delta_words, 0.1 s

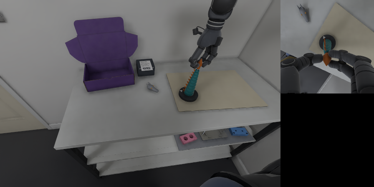R 290 372 541, 0 100 -1, 84 1 54, 12, tips 0 -22 159, 15 12 160, -15 13 160. Base. Camera 595, 0 73 69, 100 0 0

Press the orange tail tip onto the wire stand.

R down 4 near 1 close 12t500508496i500494498m500493497 B500500500
